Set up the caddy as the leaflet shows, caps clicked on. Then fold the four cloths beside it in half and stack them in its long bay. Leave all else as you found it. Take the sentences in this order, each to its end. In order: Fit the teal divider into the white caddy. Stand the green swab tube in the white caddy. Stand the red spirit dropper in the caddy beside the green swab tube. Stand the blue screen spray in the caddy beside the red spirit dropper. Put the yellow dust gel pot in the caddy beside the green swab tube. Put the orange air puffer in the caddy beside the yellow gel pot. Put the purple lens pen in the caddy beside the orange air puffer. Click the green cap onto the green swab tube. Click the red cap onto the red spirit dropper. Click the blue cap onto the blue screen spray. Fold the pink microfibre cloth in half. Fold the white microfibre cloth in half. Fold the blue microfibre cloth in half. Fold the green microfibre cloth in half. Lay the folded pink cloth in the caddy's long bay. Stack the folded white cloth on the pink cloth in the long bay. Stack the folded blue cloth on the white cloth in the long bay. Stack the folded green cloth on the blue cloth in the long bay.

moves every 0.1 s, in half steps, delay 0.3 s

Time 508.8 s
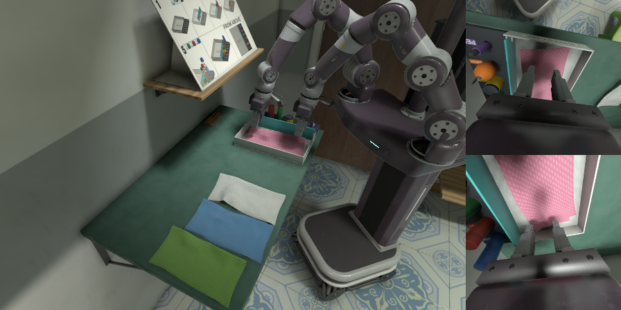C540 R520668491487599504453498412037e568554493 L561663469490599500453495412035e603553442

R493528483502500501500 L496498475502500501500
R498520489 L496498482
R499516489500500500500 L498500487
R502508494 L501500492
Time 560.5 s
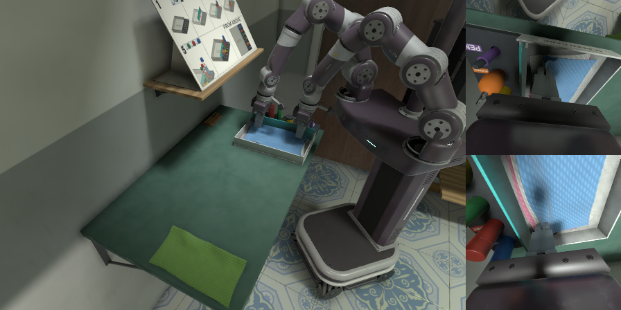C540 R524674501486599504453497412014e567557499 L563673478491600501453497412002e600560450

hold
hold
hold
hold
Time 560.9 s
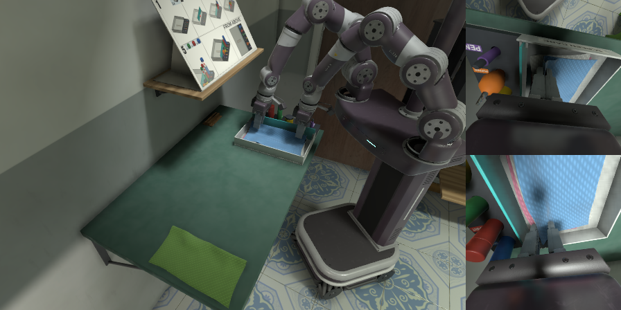C540 R524674501486599504453497412020e567557499 L563673478491600501453497412018e600560450

R502496501
R502492501 L503494499
R503488499 L503490499
R504486499 L504486501
R504482499 L502482501
R503478499 L503478499
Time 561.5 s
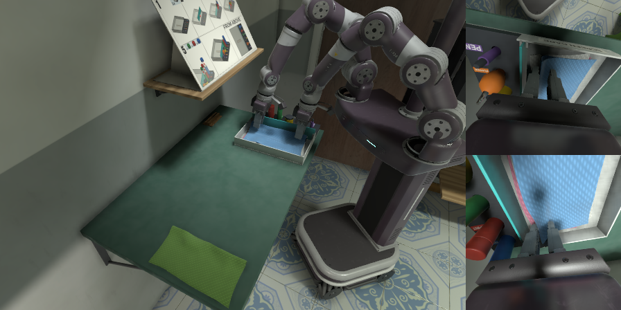C540 R524673501486599504453497412020e567556499 L563672478491600501453497412020e600560450

R501474496 L501474496
R500474494 L500474494
R497476490 L495476490
R493478485 L493478485
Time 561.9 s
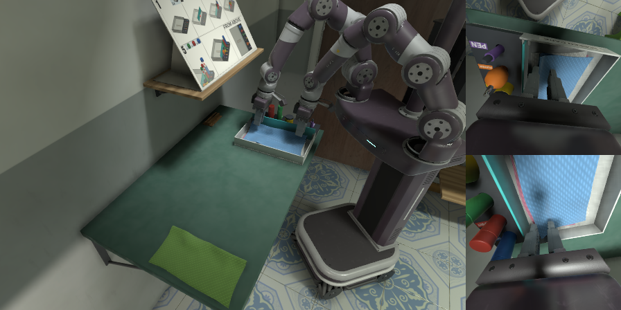C540 R524669501486599504453497412020e570553499 L564668478491600501453497412020e602557448

R492482480 L492482480
R491486478 L492486480
R493490483 L493490483
hold
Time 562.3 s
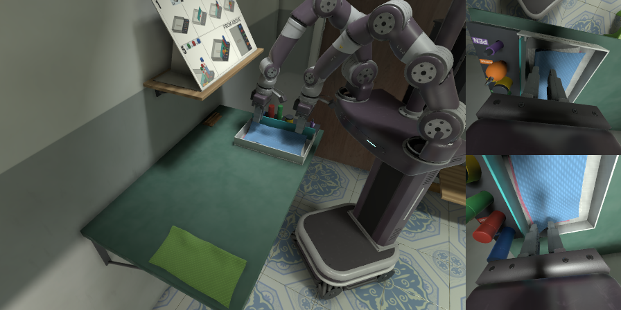C540 R522665498486599504453497412020e572552498 L562664475491600501453497412020e602554445

R501496496498500499500
R503498499
R503498499500500500500
R500498494500500500514 L498500493500500500514
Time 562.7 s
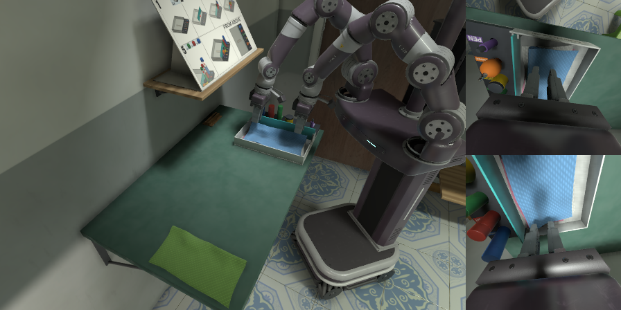C540 R521664496486599504453497412020e572551497 L561662473491600501453497412020e602553443

R495498483 L494500481
R489500471 L488500468
R483500458 L483498458
R479498450 L479498450
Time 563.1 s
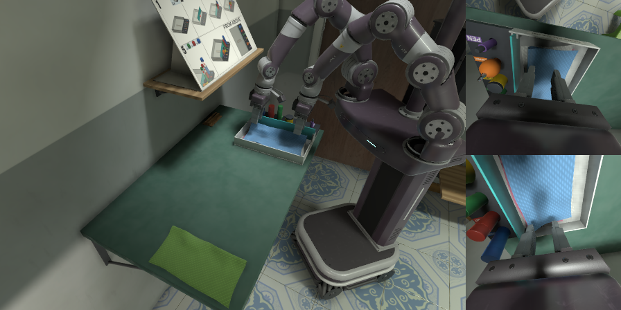C540 R521664495486599504453497412034e572552496 L560663472491600501453497412034e602553443

R477498445500502500500 L477500443
R475500443 L474500440497502501500
R476500441 L472500440
R476500441 L475500438
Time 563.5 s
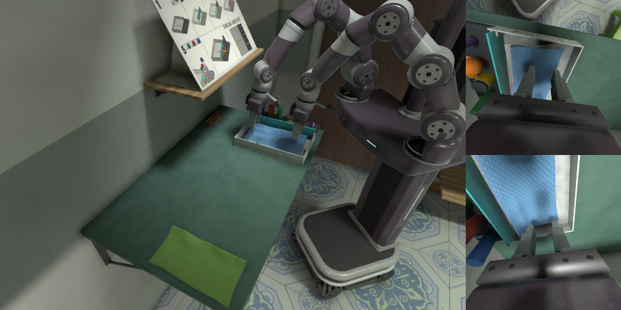C540 R516664485487599504452497412034e569554491 L556663461491600502453497412034e599553437

R476498441497502501500 L475500438
R474498440 L475500438
R474500442 L474500440499502502500
R477500445 L475500443
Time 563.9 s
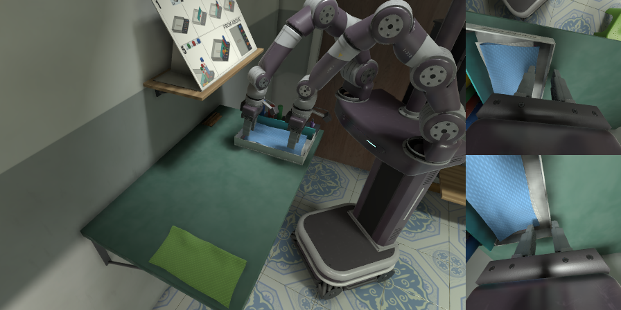C540 R511665474487599504452497413034e566557486 L550663450491600501452496413034e597552432

R478498448 L476500447
R483500456 L482500456
R488500468 L487500466
R492498480 L491498478
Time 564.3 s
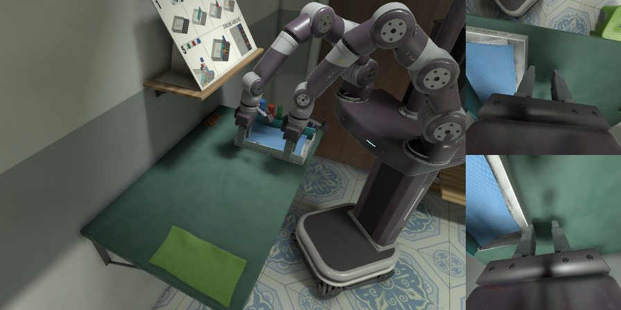C540 R505665462487599504451497413034e563562479 L545664437490600501451496413034e594553425

R497498490 L497498490
hold
hold
hold
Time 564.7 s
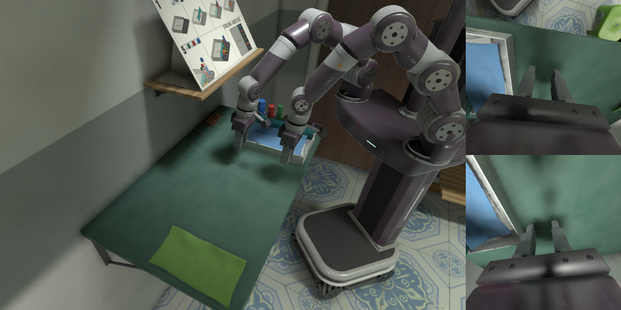C540 R502665456486599504451497413034e561565475 L542664431490600501451496413034e592553421

B502502500
B507507500
B514513500
R499500496500502500500 B521521500
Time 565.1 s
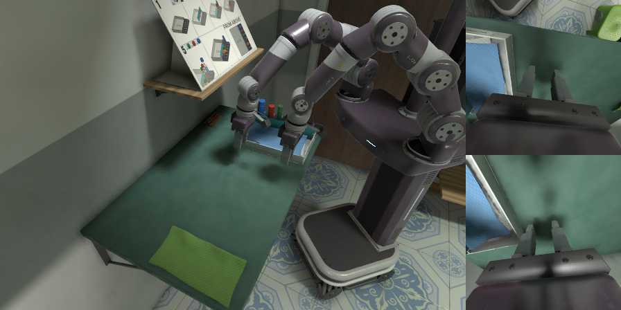C540 R502665455486599504451496413034e561565475 L542664431490599501451496413034e591553421

B528528501
B534534501
B539539501
R503498499 B543543501
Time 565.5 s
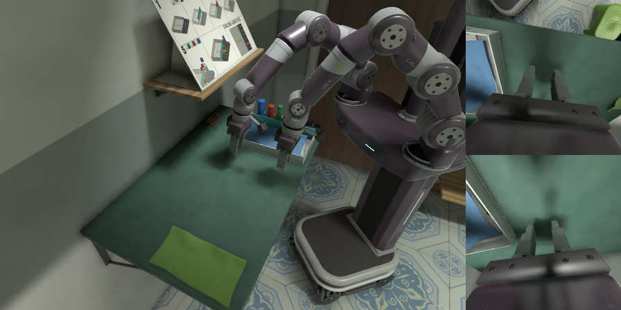C540 R497665448486599503450496413034e557566469 L537664423490599500451495413034e588554415

B546545501
L503498499 B548547501
B549549501
B549549501
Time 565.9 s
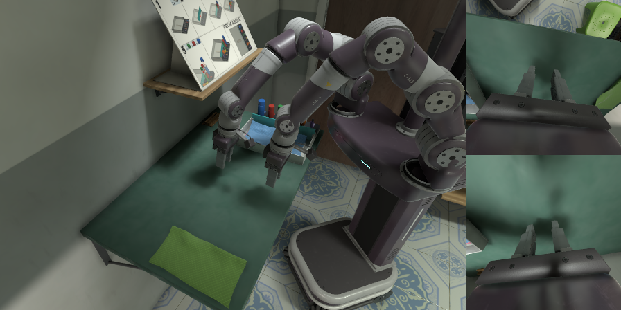C540 R484665422486599503451496413034e542565443 L523664398490599500451495413034e573554389

B547547501
B544544501
B541541501
B536536501
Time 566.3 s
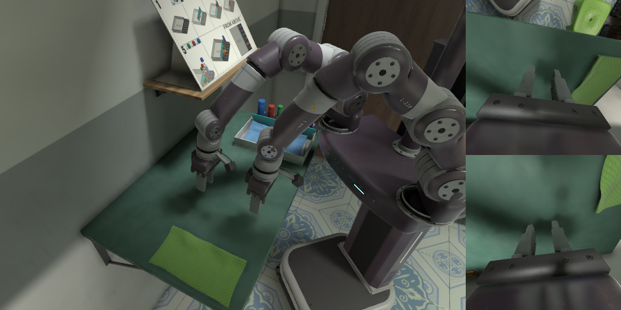C540 R471665399486599503451496413034e531565423 L510664375490600501452496413034e562553369

B531530501
B525524501
B517517501
B510510500
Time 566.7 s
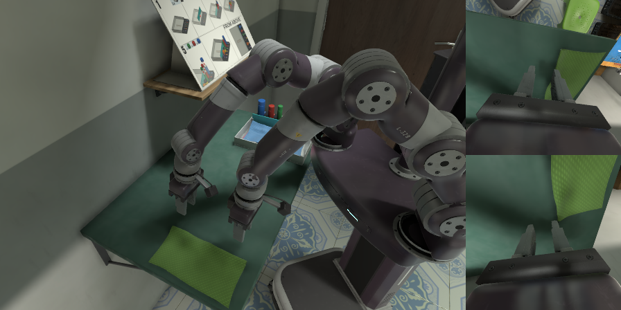C540 R459665378486599503451496413034e519565401 L499664354490599501452496412034e550553347

hold
hold
hold
hold
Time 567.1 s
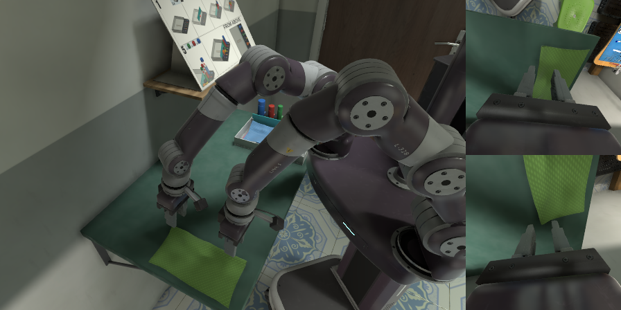C540 R455665370486599503451496413034e514565391 L495664346490599501452496412034e545553337

hold
hold
hold
hold
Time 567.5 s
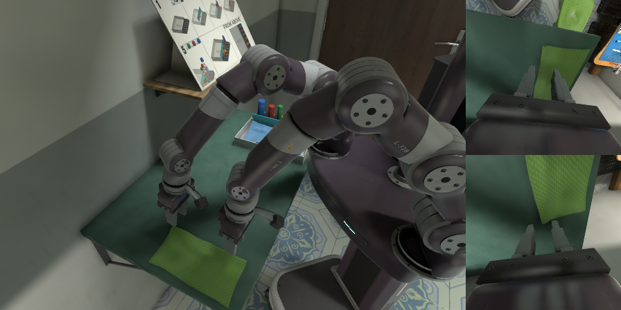C540 R455665371486599503451496413034e514565391 L495664346490599500452495412034e544553337

R503504499 L503504499
R503510499 L501510498
R501518496 L501518496
R502524494500498500500 L504524495
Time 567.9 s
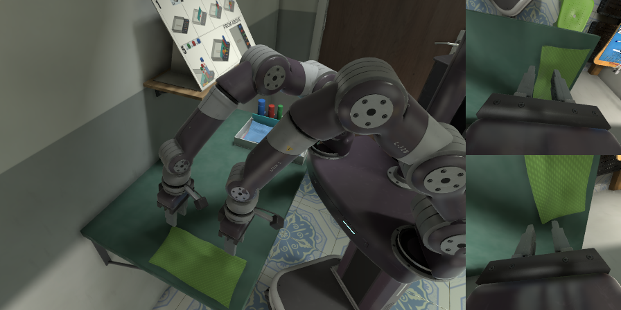C540 R455665370486599503451496413034e513565391 L495664346490599500452495412034e544554337

R502528494 L502528494500498500500
R504526495 L502526494
R504526495502498501500 L502526494
R502526494 L502526494
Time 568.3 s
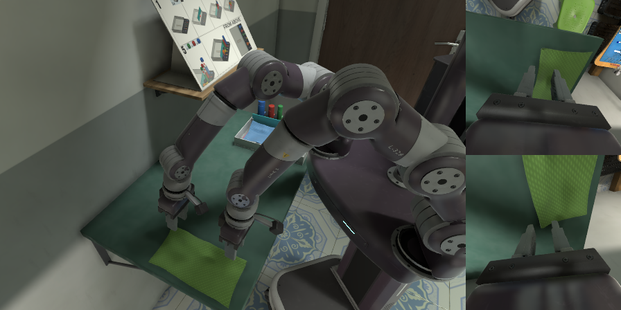C540 R455670370486599503452496412034e512568390 L495669345490600500452496412034e542556337

R501520496 L501520496
R503512499 L503514497
R503506499 L503506499
hold
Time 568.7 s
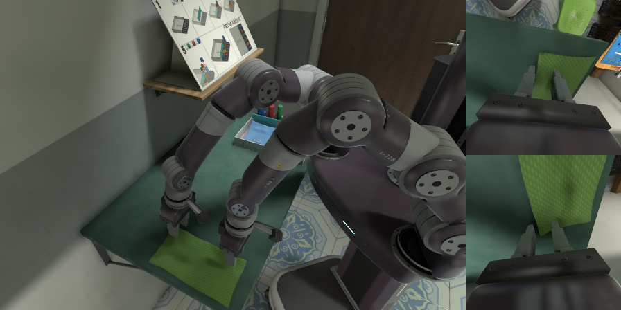C540 R455676368486599504453497412034e510572388 L495675344490600500453496412034e538560337

hold
hold
R502502501 L502502501
R502508501 L502510501
R502516501 L502516501
